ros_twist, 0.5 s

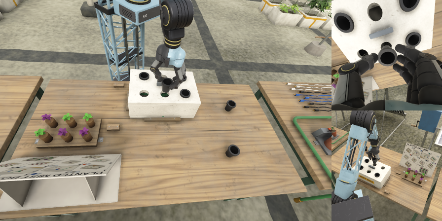R 576 -324 233, 2 1 -100, 91 41 2, 50, tips 0 -35 175, 30 30 177, 0 38 178, -30 30 177. Camera 859 -771 716, -30 51 -81, 77 63 12

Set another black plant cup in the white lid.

twist: {linear: {x: -0.004, y: 0.000, z: -0.050}, angular: {x: 0.02, y: -0.02, z: 0.00}}
gripper: {position: 0.035}
thumb: {thumb_x: 0.000, thumb_y: 0.000, thumb_z: 0.000}
index: {index_x: 0.000, index_y: 0.000, index_z: 0.000}
middle: {middle_x: 0.000, middle_y: 0.000, middle_z: 0.000}
ring: {ring_x: 0.000, ring_y: 0.000, ring_z: 0.000}
